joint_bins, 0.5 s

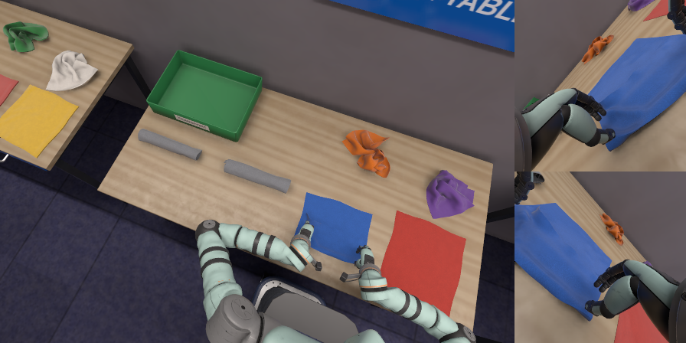R joints 43 39 -60 132 57 -123 122, 381 -87 49, 1 2 -100, 100 0 1, 26, tips 13 20 104, 18 58 105, 4 59 105. L joints 43 46 -61 135 54 -116 120, 383 116 49, 2 -2 -100, -100 1 -2, 26, tips 13 -20 104, 18 -59 105, 3 -58 105. Torso joints 244. Base. Camera 186 225 1122, 31 13 -94, 39 -92 0

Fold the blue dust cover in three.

125 129 127 131 126 126 129 82 128 128 128 128 128 128 128 128 128 127 124 127 128 132 118 134 80 128 128 128 128 128 128 128 128 128 128 128 128 128
